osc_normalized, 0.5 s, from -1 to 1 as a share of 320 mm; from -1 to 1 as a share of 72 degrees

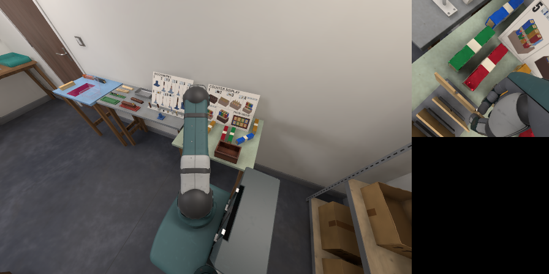R 339 -500 124, -4 60 -80, 5 -80 -60, 0, tips 19 48 120, 18 59 108, 6 44 74. Base. Head -64 50. Camera -25 104 855, 28 -58 -77, -90 -44 0

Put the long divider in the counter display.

[-0.351, 0.064, 0.037, -0.022, -0.010, 0.027, 1.00, 0.000, 0.000, 0.000, 0.000, 0.000, 0.000, 0.000, 0.000, 0.000, 0.000, 0.000, 0.000, 0.000, 0.000]
